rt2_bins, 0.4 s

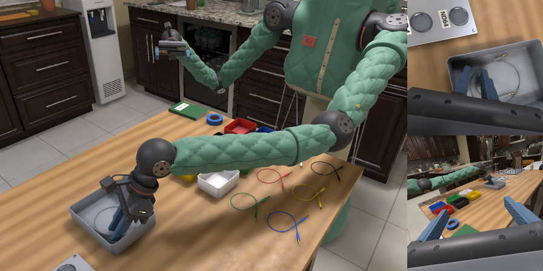R 616 -370 202, 60 80 -7, 80 -60 7, 110. L 1170 97 25, 51 -18 -84, -33 -95 0, 22. Camera 1368 598 602, -58 -61 -53, -73 69 1

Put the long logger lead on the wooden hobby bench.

0 128 128 128 128 128 128 0 128 128 123 128 128 128 205
